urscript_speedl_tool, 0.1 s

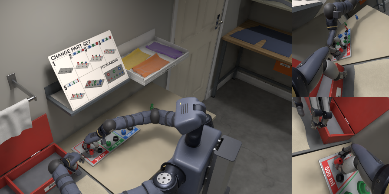R -258 1362 1212, -2 100 -1, -100 -2 4, 18, tips 15 31 124, 24 64 125, 6 64 125, -10 43 56, -22 41 51. L -302 1314 1057, 9 97 24, -33 26 -91, 50, tips 15 -14 124, 23 -79 125, 6 -80 125, -10 -40 66, -21 -39 59. Base. Camera 1431, 3 62 79, 100 -4 0

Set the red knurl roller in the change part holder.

speedl(in_tool([0.001, 0.006, 0.017, 0.00, 0.00, 0.00]), a=5) # right
rq_move(245) # right
set_thumb([0.000, 0.000, 0.000]) # right
set_index([0.000, 0.000, 0.000]) # right
set_middle([0.000, 0.000, 0.000]) # right
set_ring([0.000, 0.000, 0.000]) # right
set_little([0.000, 0.000, 0.000]) # right
speedl(in_tool([0.000, 0.000, 0.000, 0.00, 0.00, 0.00]), a=5) # left
rq_move(121) # left
set_thumb([0.000, 0.000, 0.000]) # left
set_index([0.000, 0.000, 0.000]) # left
set_middle([0.000, 0.000, 0.000]) # left
set_ring([0.000, 0.000, 0.000]) # left
set_little([0.000, 0.000, 0.000]) # left
set_base([0.000, 0.000, 0.00])
